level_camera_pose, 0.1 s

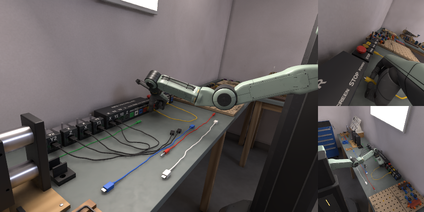R 6 406 1067, -18 98 13, 59 0 81, 1, tips 23 41 129, 24 68 131, 8 54 76, -13 52 67. Base. Camera 425, 3 33 94, 100 -9 0
R501602517482598513559500581001t500500500i500500500m500500500r500500500 B500500500

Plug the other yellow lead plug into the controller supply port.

R500601517482598512557500582000t501505498i501495498
